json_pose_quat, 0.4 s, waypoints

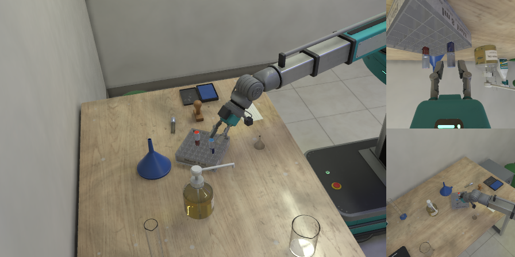R 877 319 91, 65 27 -71, -37 93 1, 28. Camera 1092 1304 958, -11 -77 -63, -98 20 -6
{"arm": {"position": [0.877, 0.319, 0.091], "rotation": [0.375, -0.173, 0.908, 0.075], "gripper": 0.028}}

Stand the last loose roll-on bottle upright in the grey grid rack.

{"arm": {"position": [0.879, 0.295, 0.111], "rotation": [0.415, -0.090, 0.891, 0.162], "gripper": 0.032}}
